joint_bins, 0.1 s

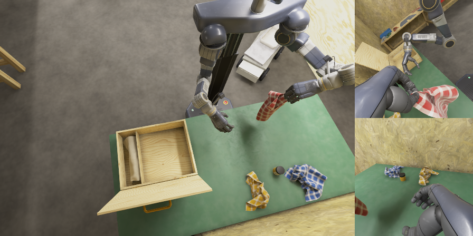R joints 40 -1 -13 121 51 -95 0, 389 -155 1043, -4 67 -74, 100 7 2, 54, tips 15 12 125, 21 81 125, 4 81 125, -13 81 122, -28 83 109. L joints 36 75 -45 94 108 -107 -33, 392 106 1239, -9 -4 -99, 15 99 -5, 0, tips 16 -46 121, 17 -59 126, 4 -58 125, -13 -52 122, -27 -54 109. Torso joints 697. Base. Camera 710 -538 2060, -38 9 -92, 24 97 0

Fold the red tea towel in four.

129 125 129 130 128 129 130 142 128 128 128 128 128 128 128 128 128 128 128 128 128 128 128 127 133 126 123 133 127 123 0 128 128 128 128 128 128 128 128 128 128 128 128 128 128 128 128 128 128 128
